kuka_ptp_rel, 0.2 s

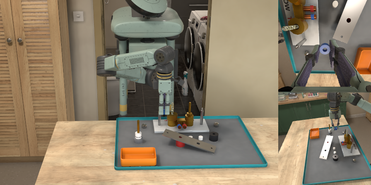R joints 45 112 -71 91 -66 108 -37, 710 46 138, -1 1 -100, 100 0 -1, 23. Torso joints 579. Base. Camera 2307 -104 879, -92 2 -38, 3 100 0

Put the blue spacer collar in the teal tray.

PTP_REL {A1 -1.16, A2 -2.16, A3 -3.10, A4 -4.65, A5 -3.78, A6 -1.06, A7 -5.18}
GRIP(0.0)
